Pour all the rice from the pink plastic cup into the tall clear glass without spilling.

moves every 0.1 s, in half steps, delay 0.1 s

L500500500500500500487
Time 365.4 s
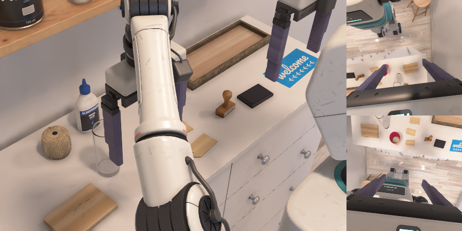C543 R565642443500600500571500570128e631611446 L496654401500600500429500430128e508622335

L503514505500492494500e487510503
L505534514500478485500e470522502
L506560524502464478500e465528499
L509580534505454468500e454540494
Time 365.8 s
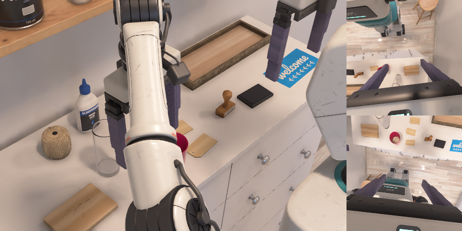C543 R565642443500600500571500570128e631611446 L497662404509600501441506419115e503626336

L510590540504448464500e445552489
L508594546506444462500
L508596548508444463500e448566478
L507594550509446461500e454568473
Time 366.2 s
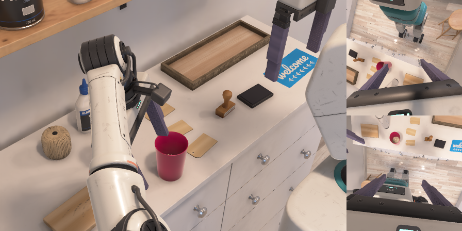C543 R565642443500600500571500570128e631611446 L499683413534593514483521404115e491639332

L504592553511446461500e457574469
L502590554512446462500e461578467
L500588554512448462500e473570464
L500586554513448460500e477574465
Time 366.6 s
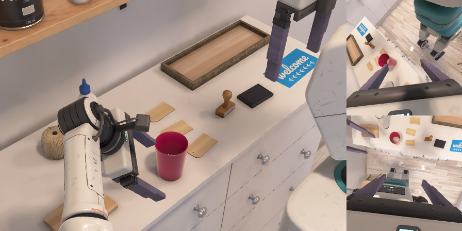C543 R565642443500600500571500570128e631611446 L500703425549578538529527408115e483654326

L499580556515448461500e478582465
L498576553515448459500e486574467
L500570552518450457500e493562473
L501562550518452457500
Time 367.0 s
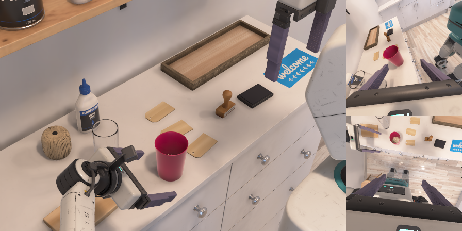C543 R565642443500600500571500570128e631611446 L500720437551556566569519430115e480670320

L501552544515458461500
L499538533513464466500
L499526525509474474500
L500516516507482481500
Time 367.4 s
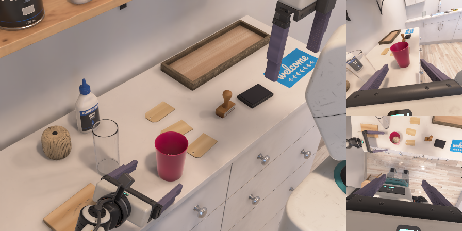C543 R565642443500600500571500570128e631611446 L500729444543536583588503453115e479681317

L502508509505490489500
L501504502501496496500
hold
hold
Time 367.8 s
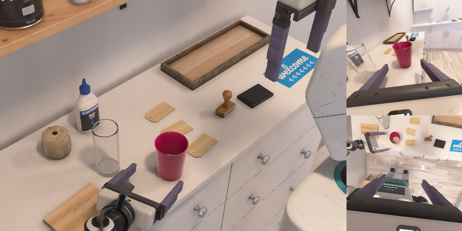C543 R565642443500600500571500570128e631611446 L500730446540533585590500457115e479683317

L503502505
L515510527
L528518551
L536522572
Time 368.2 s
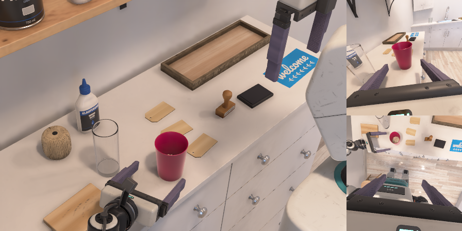C543 R565642443500600500571500570128e631611446 L504732452541533585590500457115e477685323

L540520579
L536514572
L528508557500498500466
L517504538
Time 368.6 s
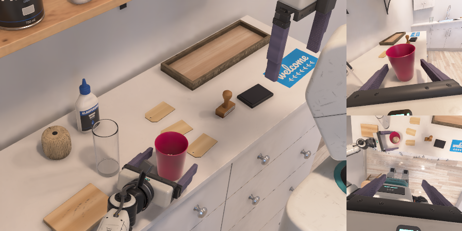C543 R565642443500600500571500570128e631611446 L512735467541533585590500457115e474688339

L509502521
L504500509
hold
L500500500
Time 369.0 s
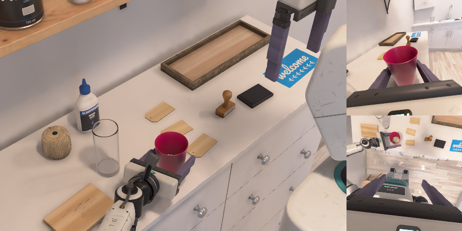C543 R565642443500600500571500570128e631611446 L513736470540533585591500457081e474688342

hold
hold
hold
L500500500500502500497
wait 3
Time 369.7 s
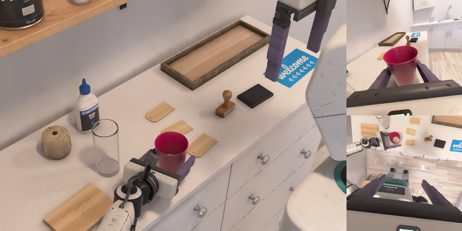C543 R565642443500600500571500570128e631611446 L513736470541533585590500457079e474688342

L500500500500498500497
hold
L500500500500500500497
hold
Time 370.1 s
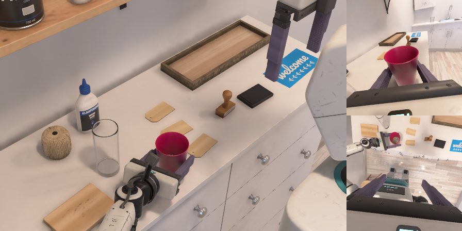C543 R565642443500600500571500570128e631611446 L513736470540533585590500457076e474688342

hold
hold
L498484499
L499468498
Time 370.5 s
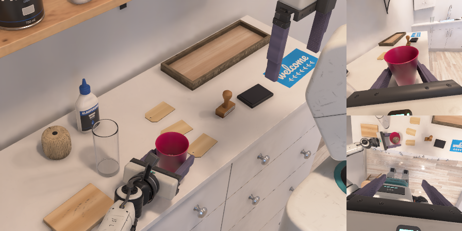C543 R565642443500600500571500570128e631611446 L513735470541533585590500457076e474687342

L497454495496500491500
L494448492493498479500e502456492
L489446489489498472500e503456488
L485446486486498469500e505460491
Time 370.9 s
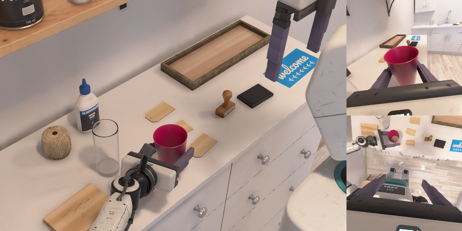C543 R565642443500600500571500570128e631611446 L512725469543532585590489458076e475678340

L482450483486498467500e505466489
L480452482486498467500
L478458482486498467500
L478462482486498467500
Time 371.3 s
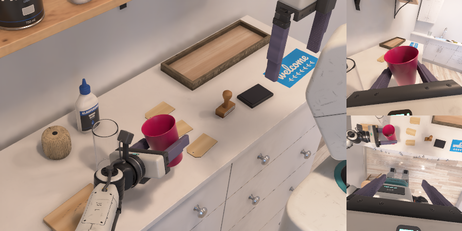C543 R565642443500600500571500570128e631611446 L508716465549530582586465462076e476673338

L478468484486498467500
L476470487486498467500
L476478489484498467500
L479482494486500469500
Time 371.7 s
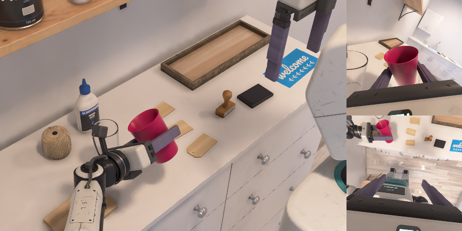C543 R565642443500600500571500570128e631611446 L503708462555525580574441468076e476670336

L484488498488500474500
L489494501491498481500
L495496503494498490500
hold
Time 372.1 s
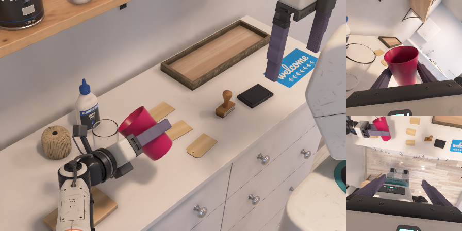C543 R565642443500600500571500570128e631611446 L499705461559521578560424476076e476670338

L500500500
hold
hold
L496494501496500491500
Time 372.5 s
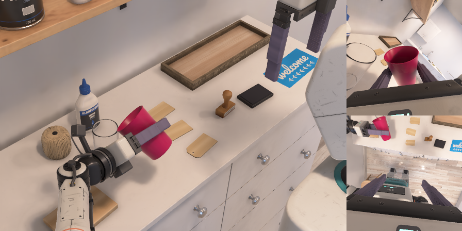C543 R565642443500600500571500570128e631611446 L499705461559521578560423476076e476670338

L491488504493500481500
L486486506489500472500e501494521
L483484508486500467500e499498525
L483480508486500467500e498506522
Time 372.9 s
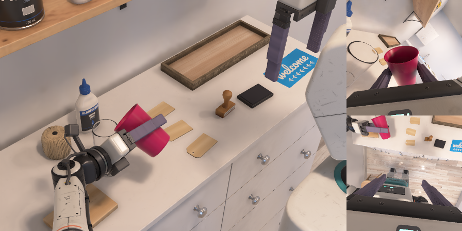C543 R565642443500600500571500570128e631611446 L497703462562516577546413481076e476670342

L484482506487500465500e497514518
L484482506487500465500e496520515
L484484506487500465500
L486486506486500467500
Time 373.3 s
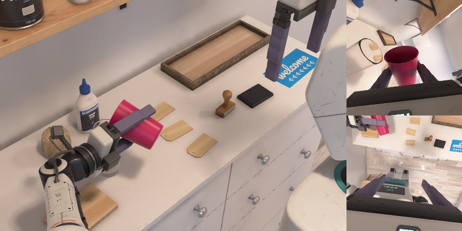C543 R565642443500600500571500570128e631610446 L493699463566507575522403491076e475673346

L486486506488500470500
L488486505490498475500
L490490506490498476500
L491492504491500479500
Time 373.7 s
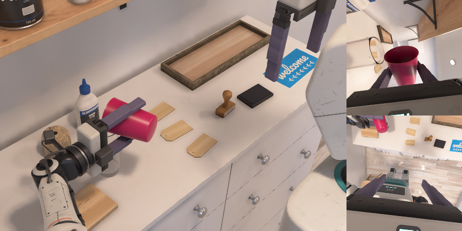C543 R565642443500600500571500570128e631610446 L490696465566500575500400500076e475675348

L491494504494500484500
L493496502495500488500
L496496501497500489500
L496496501496500491500
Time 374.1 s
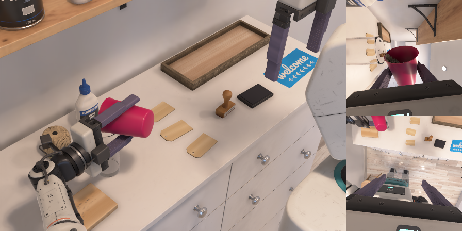C543 R565642443500600500571500570128e631610446 L488695465566496575488401505076e475676350

L497496503496500493500
L498496501497500495500
L498498499499500498500
L498498499499500498500
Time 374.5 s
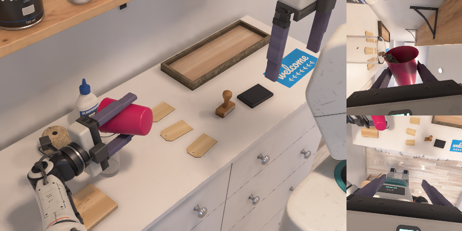C543 R565642443500600500571500570128e631610446 L488694466566494575483402507076e475676350

L499498502499500496500
L499498502499500496500
L500498500499500498500
L498498499499500498500
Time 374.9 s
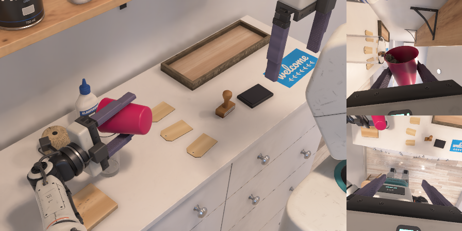C543 R565642443500600500571500570128e631610446 L487694466565493575480402508076e475676351

L498498499499500496500
L498500501499500496500
L498500501499500498500
L499498502499500498500
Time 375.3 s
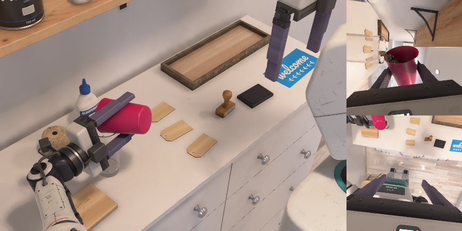C543 R565642443500600500571500570128e631610446 L487694466565492575477403509076e475677351

L500498500499500498500
L498498499499500496500
L498498499497500495500
L498498501
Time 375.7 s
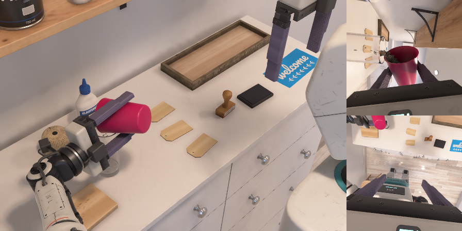C543 R565642443500600500571500570128e631610446 L487694466565491575475404510076e475677351

L498496501499500498500
L498498501499500496500
L499498502499500496500e501496502
L500498500499500498500e501492502
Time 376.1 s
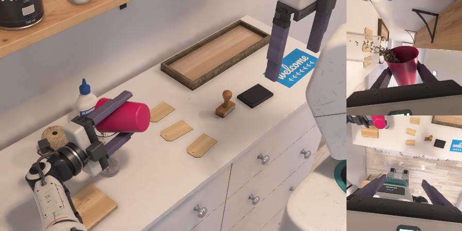C543 R565642443500600500571500570128e631610446 L486693466565490576472405511076e475677352

L500496500499500498500
L498498499499500496500
L498498501499500496500
L498498501499500498500
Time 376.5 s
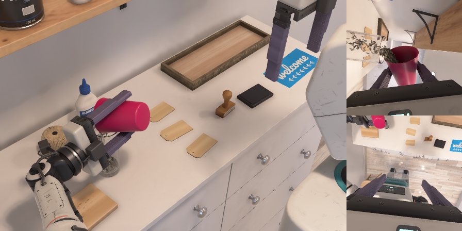C543 R565642443500600500571500570128e631610446 L486693466565489576470405512076e475676352

L499498502499500498500
L498498499499500498500
L498498499499500498500
L498498501499500496500
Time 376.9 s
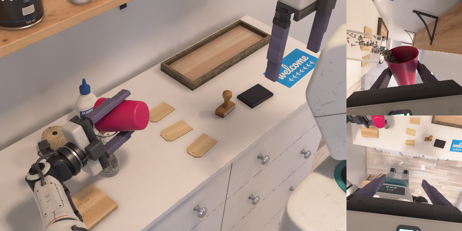C543 R565642443500600500571500570128e631610446 L485692467564489576468406513076e475677352

L498498501499500496500
L498500501497500497500
L498498499497500497500
L500498500499500498500
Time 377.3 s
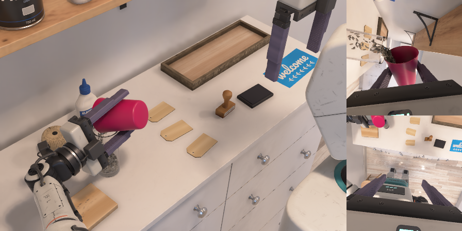C543 R565642443500600500571500570128e631610446 L485692467564488576465407515076e475677352

L499498502499500496500
L498498501499500496500
L498498501499500496500
L498498501498500493500
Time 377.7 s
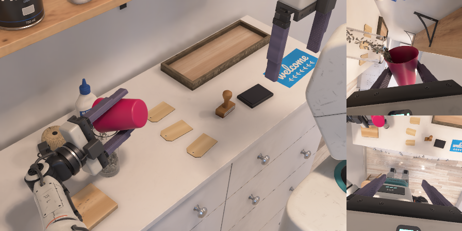C543 R565642443500600500571500570128e631610446 L484692467564487576463409515075e475677353

L496498501496500493500
L493496502496500493500
L493496502496500491500
L493496504495500488500
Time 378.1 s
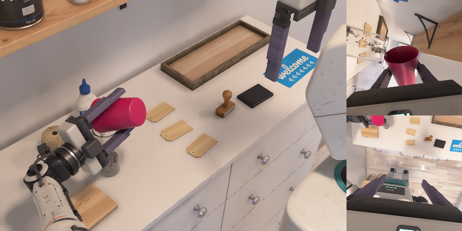C543 R565642443500600500571500570128e631610446 L483691467563485576457411518075e475678353

L493494504495500486500
L493496502495500488500
L496498501496500491500
hold
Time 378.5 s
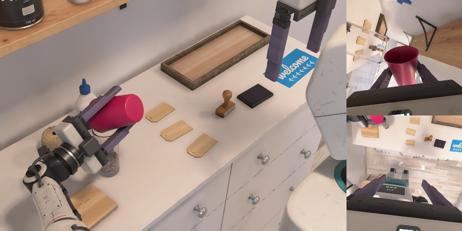C543 R565642443500600500571500570128e631610446 L482690468561482577449416521075e475678354

hold
hold
hold
hold
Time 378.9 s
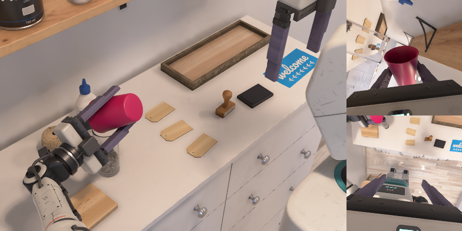C543 R565642443500600500571500570128e631610446 L482690468561482577448417521075e475678354

hold
L511498497505500514500
L525498492513500528500
L538500492519498543500e501476482
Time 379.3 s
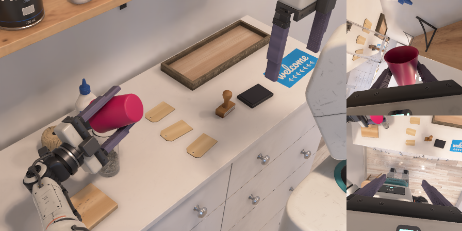C543 R565642443500600500571500570128e631610446 L483690468562483577452415520075e475678353

L546504492523498552500
L549512495524500556500
L551520497524500556500
L549528501524500556500
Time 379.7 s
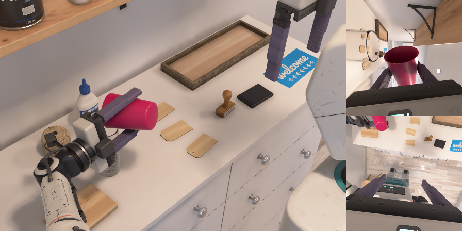C543 R565642443500600500571500570128e631611446 L494692466566496575492400502075e475673347

L547532502525502559500
L543538503525502559500
L540542505524500556500e501494490
L535546508524500556500e500498492
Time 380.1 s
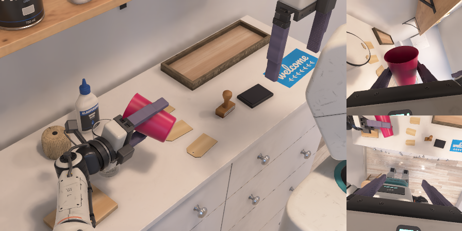C543 R565642443500600500571500570128e631611446 L504700467564511576535408483075e475672345

L531548507524502556500e499504496
L525552507524502556500e499508498
L521554506524502556500
L517554507526502557500
